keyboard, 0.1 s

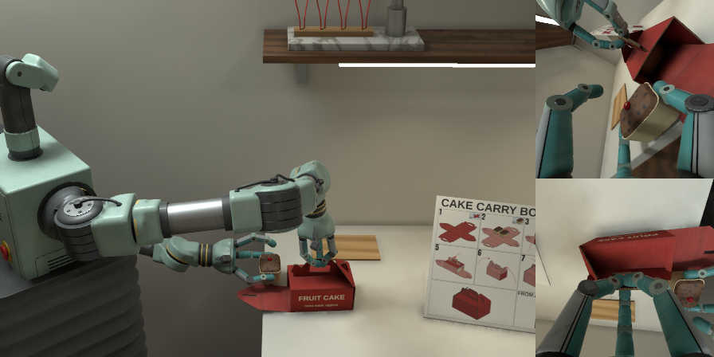R 127 983 1372, 13 99 4, -82 9 57, 0, tips 0 -7 146, 6 1 145, -9 5 147. L 2 1027 1448, 100 7 3, -1 50 -87, 83, tips 0 53 147, 37 -21 147, -45 -27 147. Base. Camera 1102, 0 48 88, 100 0 0

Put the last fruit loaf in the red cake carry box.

R> z12 L> s13 q1 x15
